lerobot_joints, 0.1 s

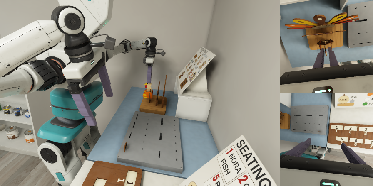R joints 133 83 -92 125 -57 102 -129, 314 -294 280, 17 25 -95, 3 -97 -25, 128. L joints 111 81 -94 121 -80 101 -134, 356 369 168, 5 0 -100, 9 -100 0, 18. Torso joints 381. Base. Camera 529 -724 531, -19 90 -39, 97 24 7
{"right_j1.pos": 133.3, "right_j2.pos": 82.9, "right_j3.pos": -91.9, "right_j4.pos": 125.0, "right_j5.pos": -57.3, "right_j6.pos": 101.5, "right_j7.pos": -129.3, "right_grip.pos": 100, "left_j1.pos": 111.2, "left_j2.pos": 81.3, "left_j3.pos": -93.7, "left_j4.pos": 121.2, "left_j5.pos": -80.0, "left_j6.pos": 101.3, "left_j7.pos": -134.3, "left_grip.pos": 14, "t1.pos": 381.3, "forward.pos": 0.0, "left.pos": 0.0, "turn_left.pos": 0.0}

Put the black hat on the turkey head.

{"right_j1.pos": 133.4, "right_j2.pos": 82.9, "right_j3.pos": -91.9, "right_j4.pos": 124.9, "right_j5.pos": -57.2, "right_j6.pos": 101.7, "right_j7.pos": -129.3, "right_grip.pos": 100, "left_j1.pos": 117.0, "left_j2.pos": 76.8, "left_j3.pos": -96.6, "left_j4.pos": 121.4, "left_j5.pos": -75.8, "left_j6.pos": 102.3, "left_j7.pos": -123.8, "left_grip.pos": 14, "t1.pos": 380.4, "forward.pos": 0.1, "left.pos": -0.1, "turn_left.pos": 0.0}
